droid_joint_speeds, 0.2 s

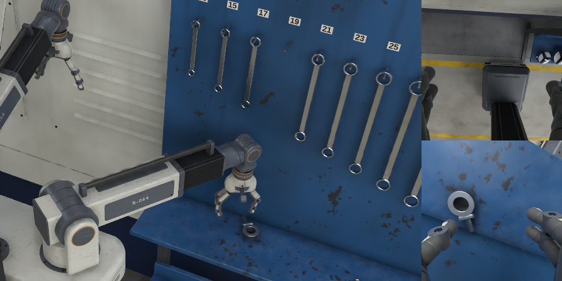R joints 35 91 114 2 -90 -152, 493 -476 113, 3 2 -100, -45 89 0, 81, tips 0 -50 145, 12 49 147, -12 49 147. L joints 0 114 142 0 -114 90, 563 170 340, 0 0 -100, 0 -100 0, 126, tips 0 75 145, 12 -74 147, -12 -74 147. Torso joints 583. Camera -865 -774 1419, 76 23 -61, 35 -93 10

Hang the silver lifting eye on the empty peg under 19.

[0.15, -0.17, 0.145, -0.02, 0.17, -0.30, 0.35, 0.000, 0.000, 0.000, 0.000, 0.000, 0.000, 0.000, 0.000, 0.000, 0.00, 0.00, 0.000, 0.00, 0.00, 0.00, 0.00, 0.000, 0.000, 0.000, 0.000, 0.000, 0.000, 0.000, 0.000, 0.000, 0.000]
